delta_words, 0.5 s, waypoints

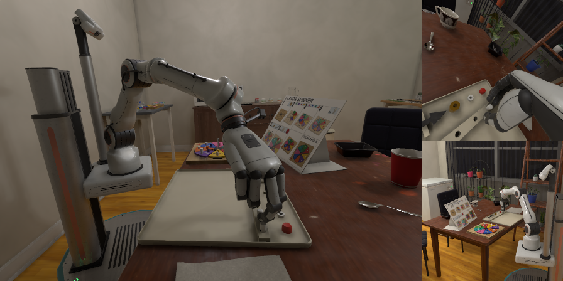R 104 287 428, 0 100 0, 41 0 -91, 28, tips 21 41 177, 34 91 178, 9 91 178, -14 57 94, -30 55 85. Base. Camera 336, -1 26 96, 100 4 0

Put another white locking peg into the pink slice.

R right 0 tipaway 0 close 11t501505500i500495500m500494500r500500500l500500500
